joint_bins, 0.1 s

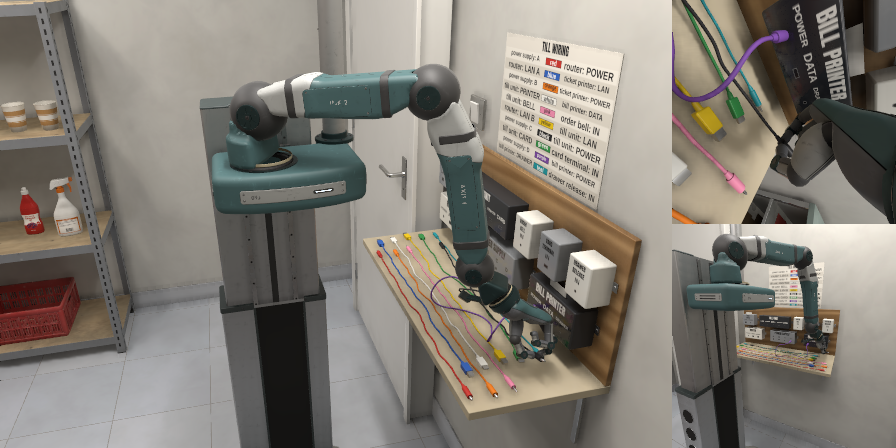R joints -61 76 94 -35 -41, 345 500 929, 46 2 -89, -5 100 0, 0, tips 18 36 106, 18 57 108, 6 44 64. Torso joints 936. Base. Camera 1160 -67 1664, -89 17 -41, 21 98 -3

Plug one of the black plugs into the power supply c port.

130 115 143 127 127 0 129 129 127 129 127 127 128 128 128 128 128 128 128
